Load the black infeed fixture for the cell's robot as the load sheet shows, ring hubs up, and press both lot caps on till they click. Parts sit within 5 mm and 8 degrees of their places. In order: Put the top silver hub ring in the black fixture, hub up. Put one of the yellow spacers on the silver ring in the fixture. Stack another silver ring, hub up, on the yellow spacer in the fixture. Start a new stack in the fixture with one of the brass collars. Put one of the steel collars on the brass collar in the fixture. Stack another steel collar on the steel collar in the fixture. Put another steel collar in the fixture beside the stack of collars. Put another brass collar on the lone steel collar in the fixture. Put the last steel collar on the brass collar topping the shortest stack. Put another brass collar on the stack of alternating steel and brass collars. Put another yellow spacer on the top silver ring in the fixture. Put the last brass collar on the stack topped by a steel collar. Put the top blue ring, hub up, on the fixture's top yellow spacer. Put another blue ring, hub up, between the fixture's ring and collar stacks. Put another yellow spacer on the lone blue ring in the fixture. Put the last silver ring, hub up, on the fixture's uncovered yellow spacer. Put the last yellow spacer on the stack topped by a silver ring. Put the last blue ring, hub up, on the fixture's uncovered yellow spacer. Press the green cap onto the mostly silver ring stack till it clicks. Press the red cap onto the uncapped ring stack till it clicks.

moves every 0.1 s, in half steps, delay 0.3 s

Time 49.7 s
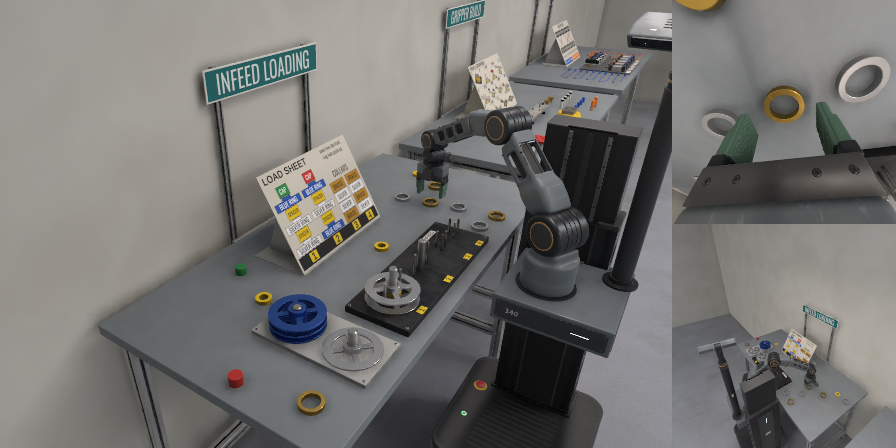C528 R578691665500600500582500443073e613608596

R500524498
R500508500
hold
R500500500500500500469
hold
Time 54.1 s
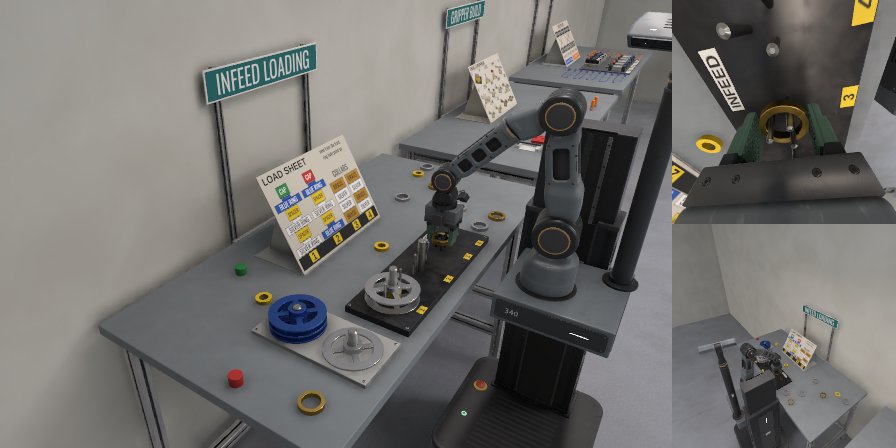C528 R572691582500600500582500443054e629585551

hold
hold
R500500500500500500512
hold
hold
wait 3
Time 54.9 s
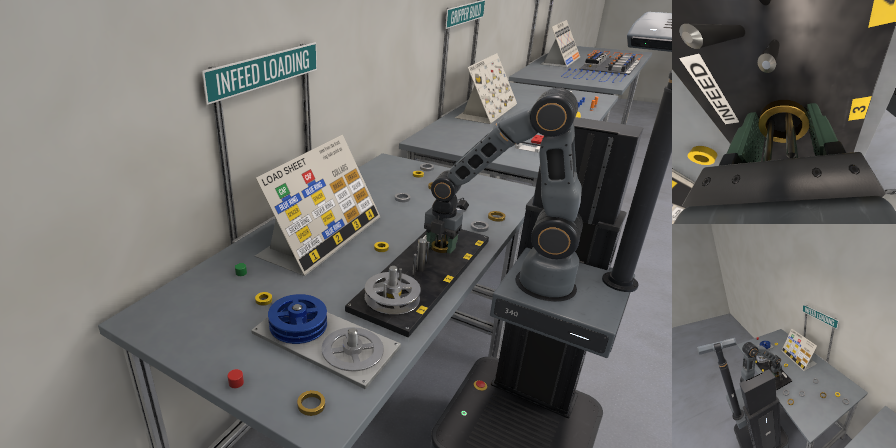C528 R572695582500600500582500443054e624586553

hold
hold
R503468505
R509442518500500500507
R531452554
R555486589
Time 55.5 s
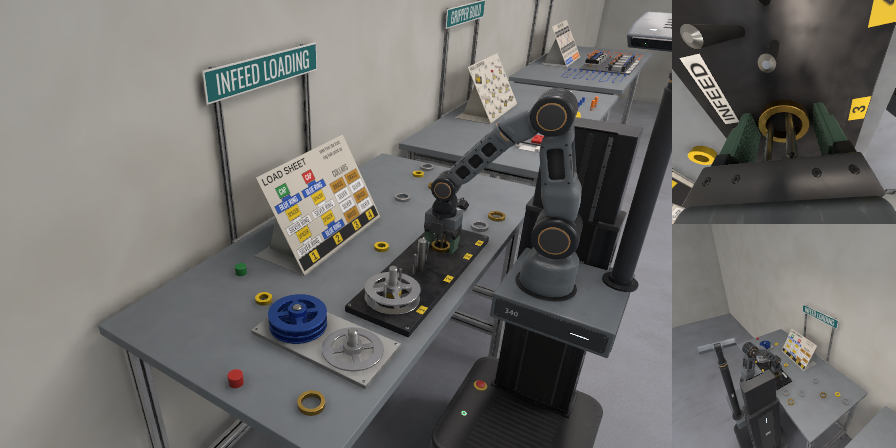C528 R572695582500600500582500443066e624586553

R572504607
R583510601
R595512593
R598512585
R593510568
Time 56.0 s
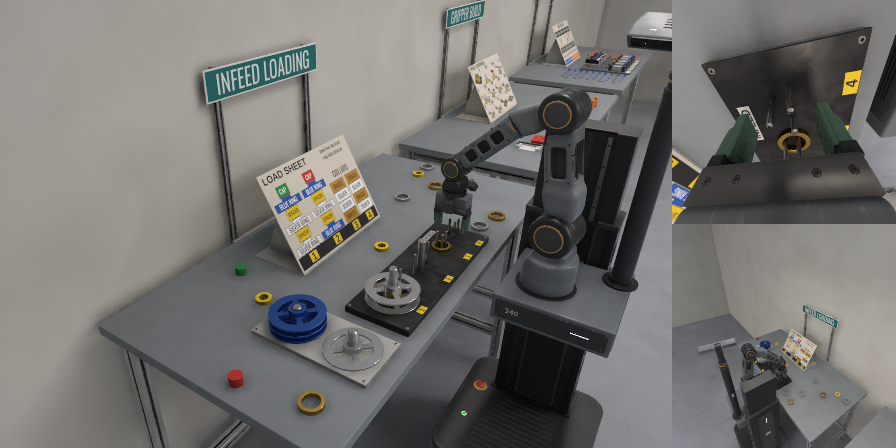C528 R584688600500600500582500443073e630585553

R582510552500500498500
R561508536
R540506524
R520502512
hold
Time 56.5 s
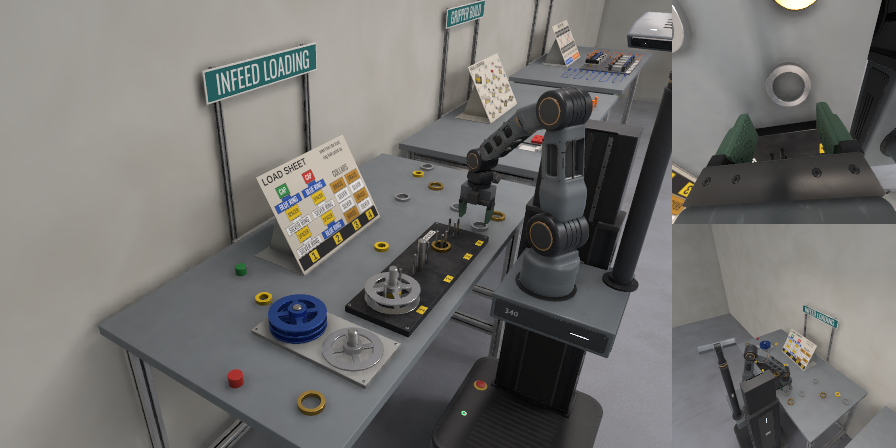C528 R606690618500600500582500443073e632586559

R502500500500500500500
hold
hold
hold
R500520502
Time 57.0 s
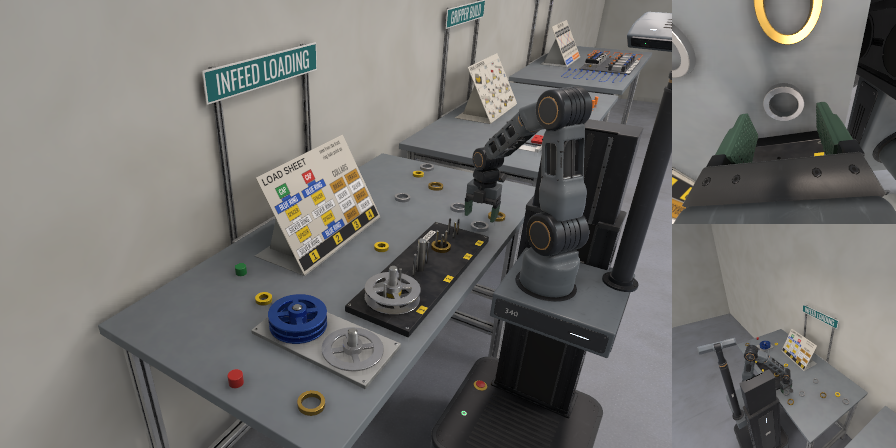C528 R610691620500600500582500443073e632586560

R500540502
R500548500
R500540500
R502524498
hold
R500500500
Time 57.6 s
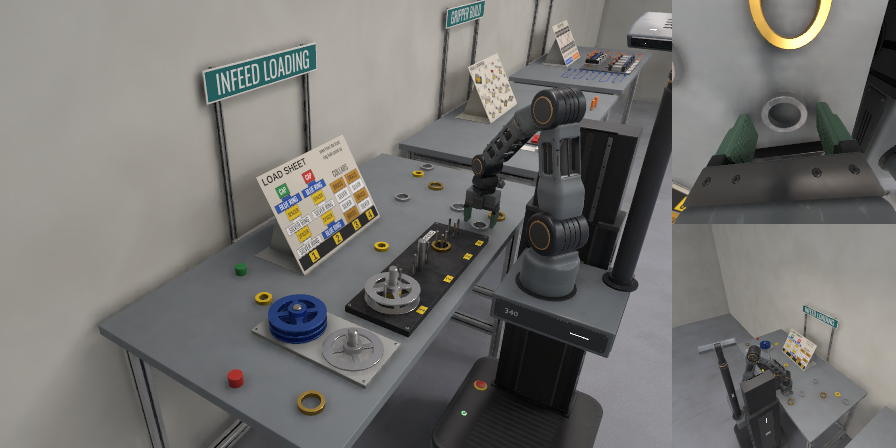C528 R610697620500600500582500443073e631587565

R500500500500500500469
hold
R500500500
hold
hold
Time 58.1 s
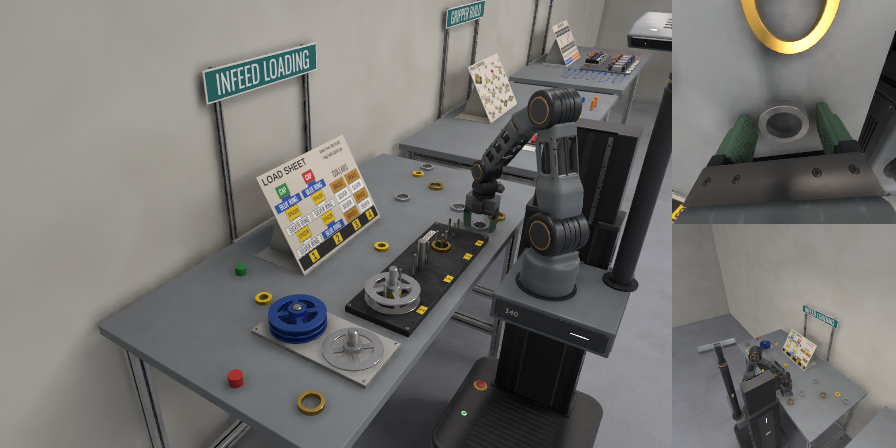C528 R610700620500600500582500443073e630588567

hold
hold
hold
hold
hold
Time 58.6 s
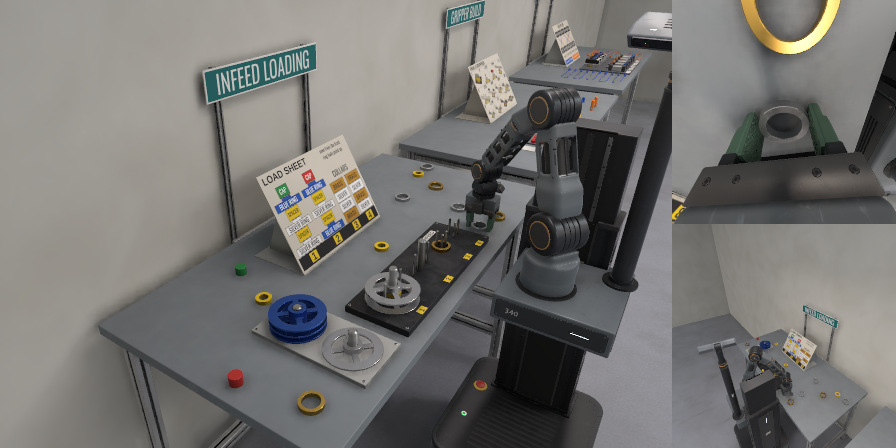C528 R610700620500600500582500443056e630588568

R498470500
R494436497
R484408485
R469400470
R445424447500500500500
R426458425
R414484415
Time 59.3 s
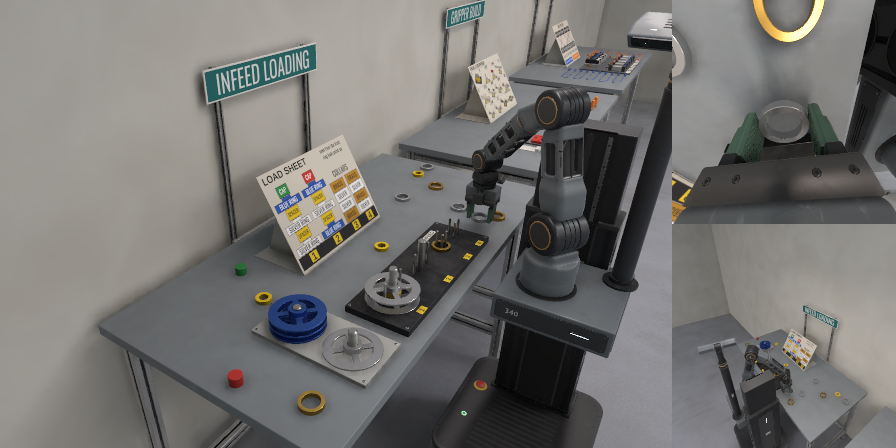C528 R609689619500600500582500443055e633586559

R410492412
R412496413
R414498413
R425500423
R438502438
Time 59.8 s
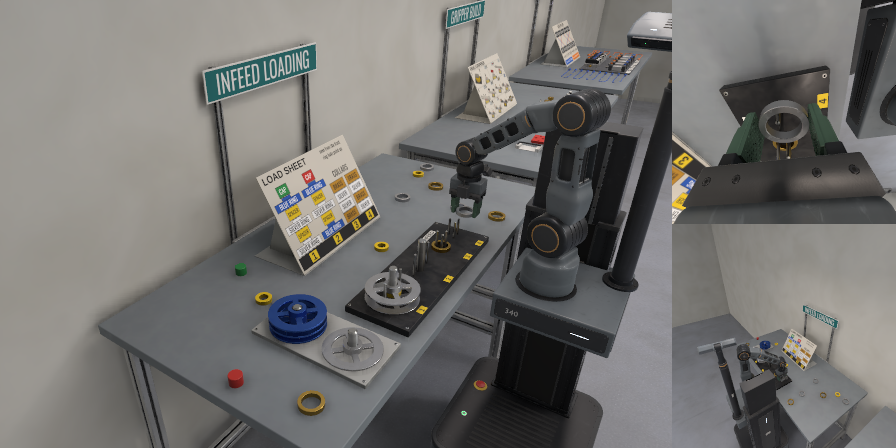C528 R591678601500600501582500443055e637585546

R455502455
R469500470500500500500
R484500485
hold
hold
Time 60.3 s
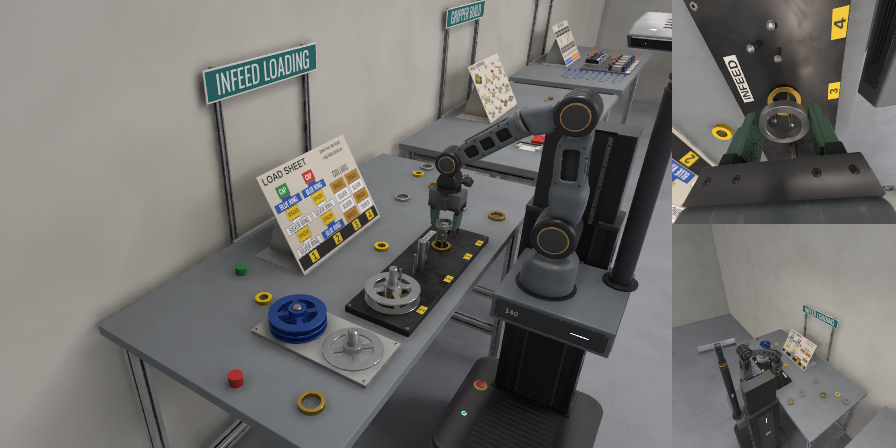C528 R573678583500600500582500443055e636585547

hold
hold
R502514500
R504528501
R502540500
R500544500
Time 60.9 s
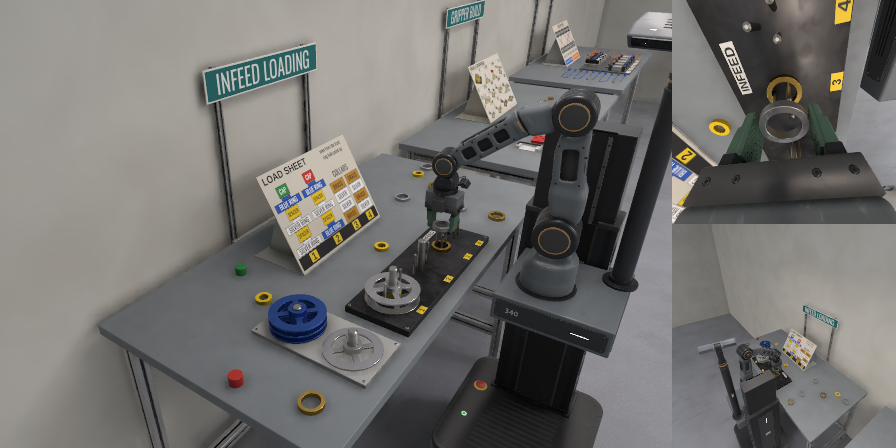C528 R571678581500600500582500443055e635585547

R500550500
R502550500
R502532500
hold
hold
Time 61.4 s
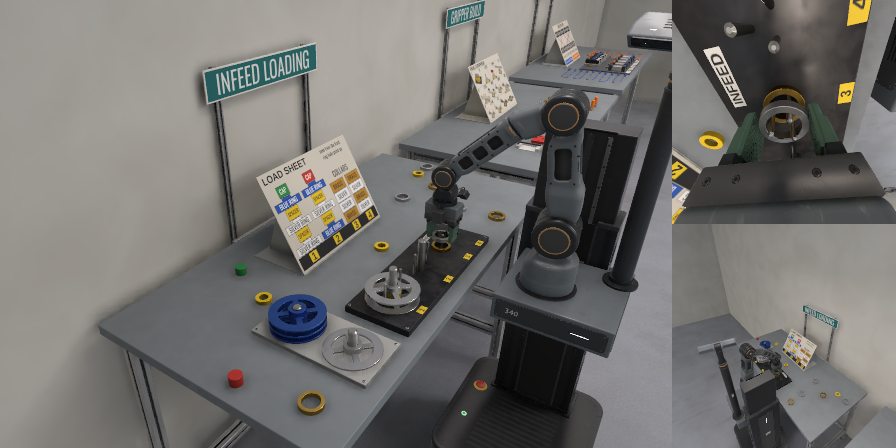C528 R572688581500600500582500443055e629585551

hold
R498500500500500500511
hold
R500500500
hold
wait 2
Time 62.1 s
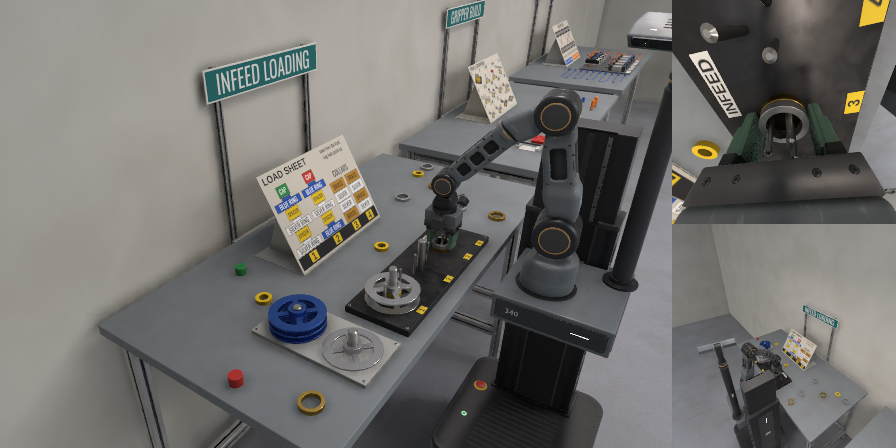C528 R572692581500600500582500443055e626586552

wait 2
R500470502
R499438508500500500507
R500422533
R497428562
R487456593
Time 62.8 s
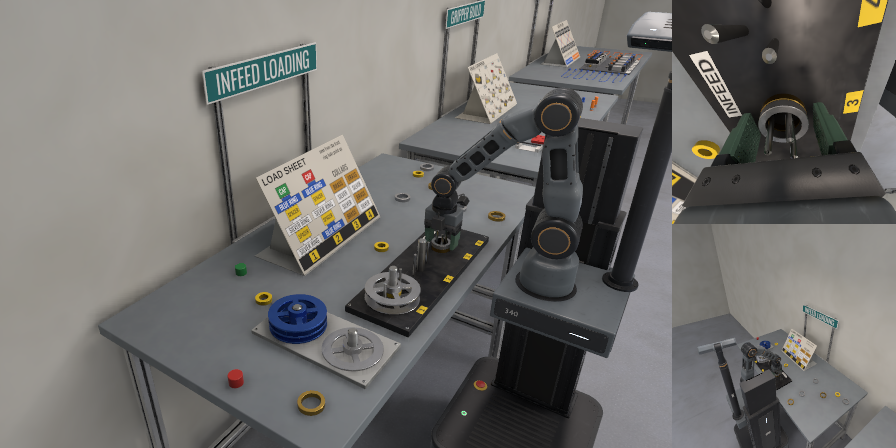C528 R572691582500600500582500443066e628586551

R477486612
R469508622
R465516622500500500500
R470520620
R474522621
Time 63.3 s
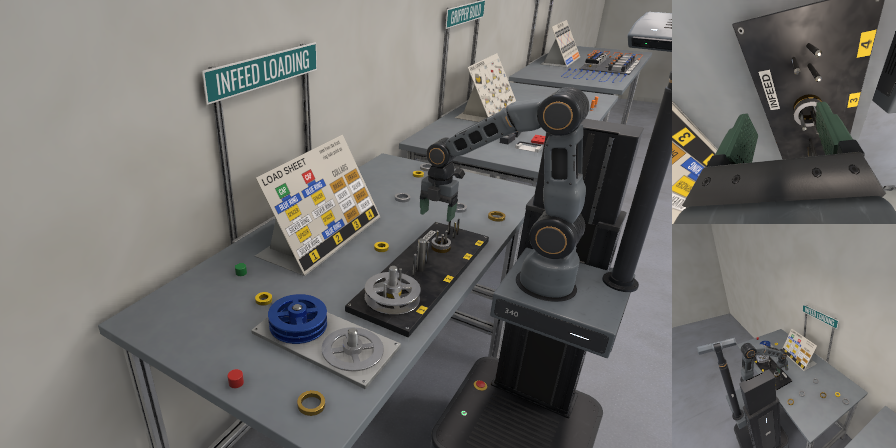C528 R569676599500600500582500443073e627586554

R479524622
R481526623
R481530623
R480530620
R480530620
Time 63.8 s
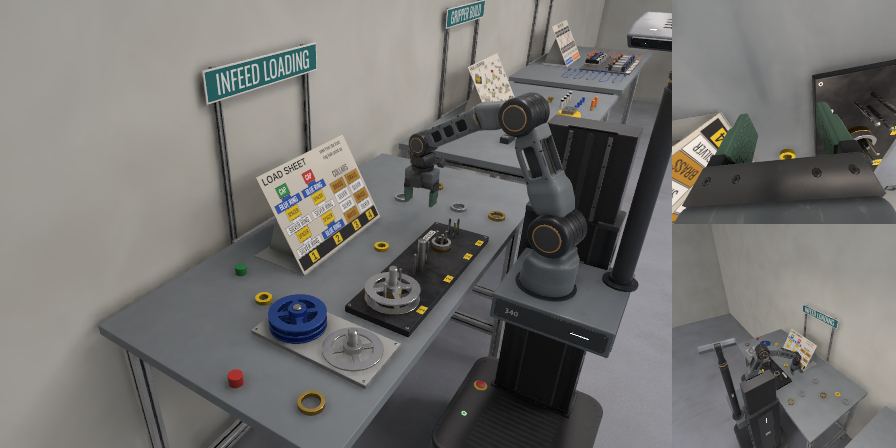C528 R562680630500600499582499443073e612595574

R481528616
R483526603
R484522585
R489518561
R493512539
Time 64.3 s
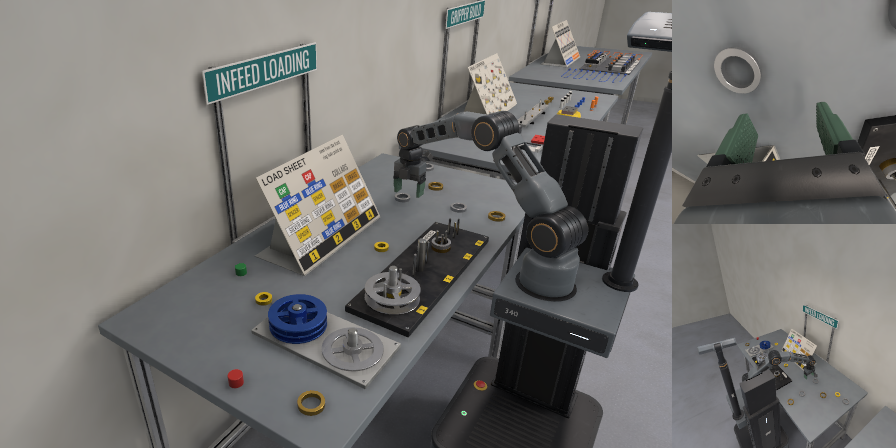C528 R557687661500600499582499443073e603613596

R496506520
hold
hold
hold
hold
